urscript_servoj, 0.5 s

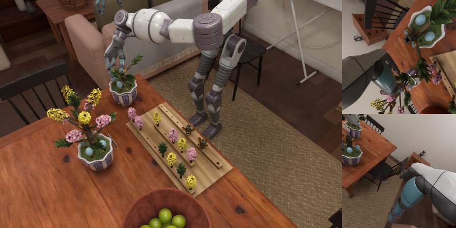R joints -23 67 43 129 65 -73 24, 469 -504 1114, 0 0 -100, 100 0 0, 119, tips 21 -14 152, 30 130 154, 6 130 155. L joints 97 17 -99 94 38 -88 -2, 764 -4 1073, 47 77 -43, -54 64 54, 22, tips 22 -28 153, 22 -87 154, 9 -55 83. Torso joints 551. Base. Camera 1184 900 1866, -42 -50 -76, -75 66 -1
servoj([-0.4051, 1.1764, 0.7533, 2.2594, 1.1332, -1.2724, 0.4119]) # right
rq_move(0) # right
set_thumb([0.021, -0.014, 0.152]) # right
set_index([0.030, 0.130, 0.154]) # right
set_middle([0.006, 0.130, 0.155]) # right
servoj([1.6937, 0.2976, -1.7257, 1.6461, 0.6632, -1.5302, -0.0418]) # left
rq_move(208) # left
set_thumb([0.022, -0.028, 0.153]) # left
set_index([0.022, -0.087, 0.154]) # left
set_middle([0.009, -0.055, 0.083]) # left
set_torso([0.551])
set_base([0.000, 0.000, 0.0000])

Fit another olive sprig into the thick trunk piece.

servoj([-0.4053, 1.1745, 0.7536, 2.2594, 1.1335, -1.2714, 0.4107]) # right
servoj([1.7312, 0.0912, -1.7385, 1.5297, 0.8169, -1.4974, -0.3495]) # left
rq_move(240) # left
set_thumb([0.023, -0.032, 0.153]) # left
set_index([0.022, -0.082, 0.154]) # left
